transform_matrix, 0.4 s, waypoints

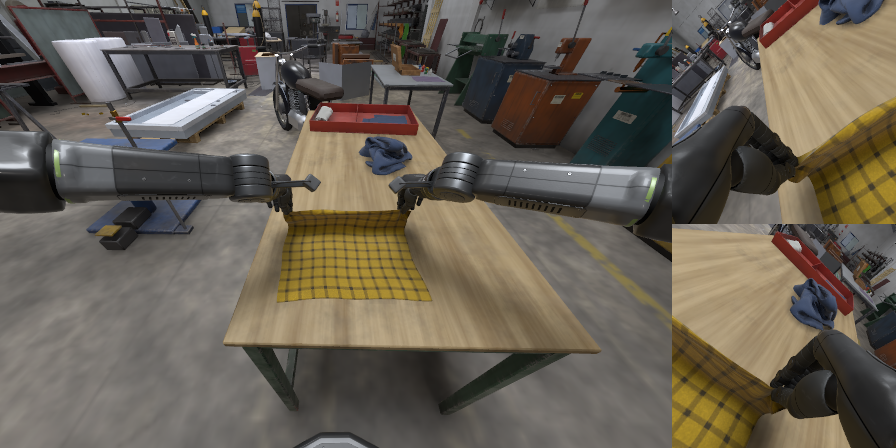R 649 -188 893, 19 3 -98, 98 11 19, 0, tips 15 40 125, 21 49 125, 4 48 125, -13 47 122, -28 49 109. L 636 123 902, 19 -1 -98, -98 0 -19, 0, tips 13 -41 124, 21 -48 125, 5 -48 125, -12 -47 122, -28 -49 109. Base. Camera 167 -1 1269, 74 -1 -67, -1 -100 0
right matrix: -0.116 0.976 0.186 0.649 0.993 0.112 0.032 -0.188 0.010 0.188 -0.982 0.893; gripper: 0.000; thumb: 0.015 0.040 0.125; index: 0.021 0.049 0.125; middle: 0.004 0.048 0.125; ring: -0.013 0.047 0.122; little: -0.028 0.049 0.109
left matrix: -0.005 -0.982 0.190 0.636 -1.000 0.004 -0.009 0.123 0.008 -0.190 -0.982 0.902; gripper: 0.000; thumb: 0.013 -0.041 0.124; index: 0.021 -0.048 0.125; middle: 0.005 -0.048 0.125; ring: -0.012 -0.047 0.122; little: -0.028 -0.049 0.109
base: 0.000 0.000 0.000

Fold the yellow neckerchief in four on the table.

right matrix: -0.109 0.970 0.215 0.619 0.994 0.105 0.032 -0.192 0.008 0.217 -0.976 0.913; thumb: 0.022 0.083 0.099; index: 0.018 0.024 0.112; middle: 0.005 0.037 0.119; little: -0.027 0.049 0.109
left matrix: 0.000 -0.976 0.216 0.601 -1.000 -0.002 -0.009 0.123 0.009 -0.216 -0.976 0.924; thumb: 0.022 -0.082 0.099; index: 0.018 -0.025 0.112; middle: 0.005 -0.036 0.118
